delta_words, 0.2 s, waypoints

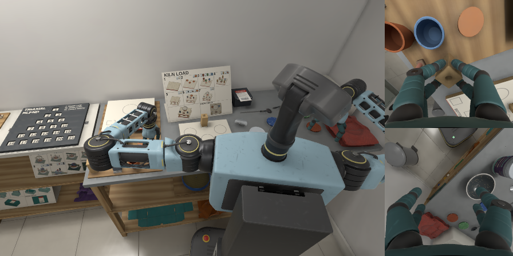R 598 667 645, 0 100 0, -80 0 60, 98, tips 19 -57 131, 19 57 131, -19 57 131, -19 -57 131. L -186 831 696, 0 100 0, 26 0 96, 8, tips 19 12 130, 19 -13 131, -19 -17 131, -19 16 131. Base. Camera 918, 1 72 70, 100 -2 0

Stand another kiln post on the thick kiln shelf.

R right 0 tipaway 0 open 1t500500500i500501500m500500500r500499500 L up 21 tipaway 0 close 8t499492497i500517492m500518493r500484493 B500500500
